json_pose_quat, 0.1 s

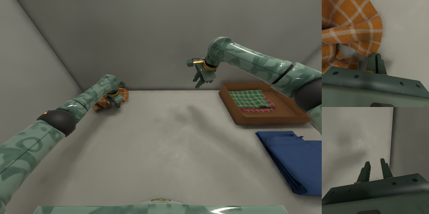R 633 -195 202, 32 11 -94, 92 20 34, 30. L 638 289 14, 11 11 -99, -66 -73 -15, 4. Base. Head 0 49. Camera 150 -1 553, 66 0 -75, 0 -100 0
{"right": {"position": [0.633, -0.195, 0.202], "rotation": [0.093, 0.615, 0.770, 0.143], "gripper": 0.030}, "left": {"position": [0.638, 0.289, 0.014], "rotation": [0.071, -0.930, 0.358, -0.031], "gripper": 0.004}, "base": [0.000, 0.000, 0.000], "head": [-0.001, 0.850]}

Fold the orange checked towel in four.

{"right": {"position": [0.635, -0.194, 0.201]}, "left": {"position": [0.641, 0.291, 0.011], "rotation": [0.071, -0.930, 0.358, -0.036], "gripper": 0.000}}
